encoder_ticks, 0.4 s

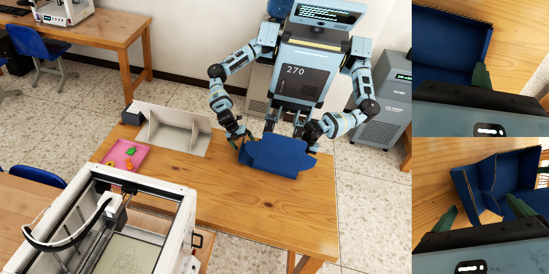R joints 57 47 -65 80 102 -63 19, 479 -229 79, 3 62 -78, 3 78 62, 110. L joints 77 17 -85 75 71 -83 56, 491 72 90, 0 -1 -100, 5 100 -1, 0. Torso joints 516. Base. Camera 1653 -191 1219, -71 -16 -69, -27 96 6
2699,2588,1311,2959,3207,1334,2262,110,2920,2239,1075,2903,2861,1105,2686,0,516,0,0,2048

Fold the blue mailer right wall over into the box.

2683,2556,1304,2937,3188,1358,2266,110,2914,2236,1071,2894,2854,1115,2683,0,516,0,0,2048
